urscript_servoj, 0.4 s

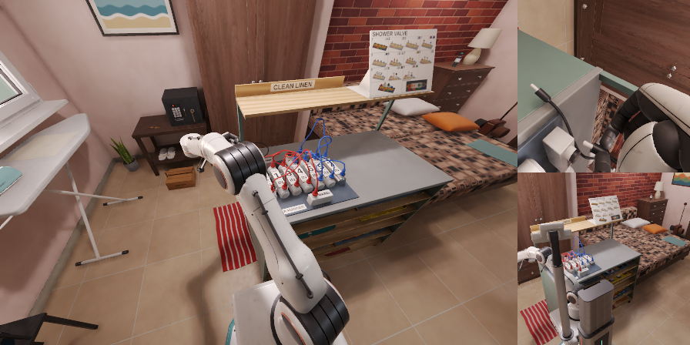R joints -22 44 73 -92 83 -2, 758 11 982, -15 -91 -38, 96 -5 -26, 0, tips 25 51 154, 26 79 157, 9 65 88, -14 61 79, -32 60 72. Torso joints 470. Base. Head -15 43. Camera 23 136 1541, 71 -19 -68, -26 -97 0
servoj([-0.3773, 0.7653, 1.2691, -1.6111, 1.4553, -0.0362])
rq_move(255)
set_thumb([0.025, 0.051, 0.154])
set_index([0.026, 0.079, 0.157])
set_middle([0.009, 0.065, 0.088])
set_ring([-0.014, 0.061, 0.079])
set_little([-0.032, 0.060, 0.072])
set_torso([0.470])
set_base([0.000, 0.000, 0.0000])
set_head([-0.2617, 0.7505])

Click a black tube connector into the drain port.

servoj([-0.3388, 0.7587, 1.3250, -1.7247, 1.4858, 0.1380])
set_thumb([0.027, 0.063, 0.148])
set_index([0.028, 0.069, 0.152])
set_middle([0.009, 0.065, 0.089])
set_little([-0.031, 0.060, 0.072])
